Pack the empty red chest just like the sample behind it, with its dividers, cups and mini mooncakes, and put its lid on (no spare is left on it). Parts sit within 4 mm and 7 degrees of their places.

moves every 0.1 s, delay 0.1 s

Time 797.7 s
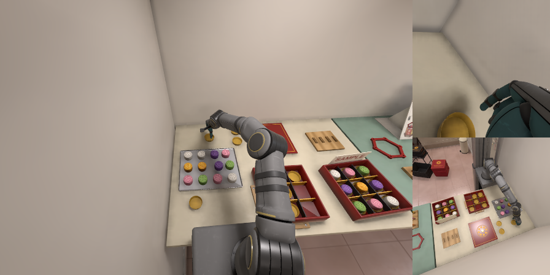C547 R504666416500600500476501597041t513503604i513576605m505537562e542588326 E495548

R502521499e501511503
R501526499
R500522500501500501500
R500514500t500499500i500501500
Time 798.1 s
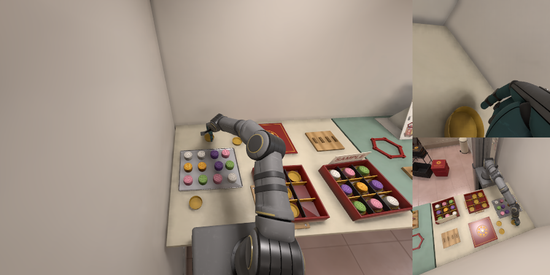C547 R504673416500600499476501597047t512499604i513579605m505537562e542591327 E495548

hold
hold
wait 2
Rt500505500i500494500
hold
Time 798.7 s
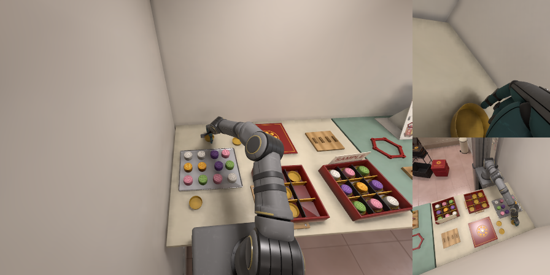C547 R504676416499600500476500597048t513498604i513580605m505537562e542593327 E495548

Rt500505500i500494500
Rt500504500i500495500
Rt500505500
Rt500507500i500493500
